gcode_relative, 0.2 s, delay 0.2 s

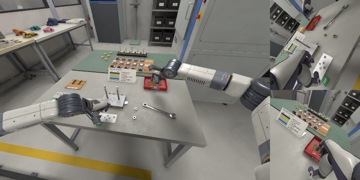R 669 -149 84, 1 24 -97, 100 -1 0, 40, tips 15 9 117, 15 85 117, 6 43 74, -10 41 66, -22 39 59. L 459 162 48, 6 8 -100, -82 58 0, 19, tips 16 -23 106, 17 -70 106, 6 -44 73, -10 -40 65, -21 -39 59. Base. Head -2 43. Camera 133 -4 532, 73 -3 -68, -4 -100 0

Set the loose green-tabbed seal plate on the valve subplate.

T1 G91 G1 X-42.0 Y18.1 Z1.8 A1.1 B0.0 C-2.2 S39.9
T2 G91 G1 X-2.4 Y3.3 Z0.8 A1.1 B-1.4 C-7.9 S25.8
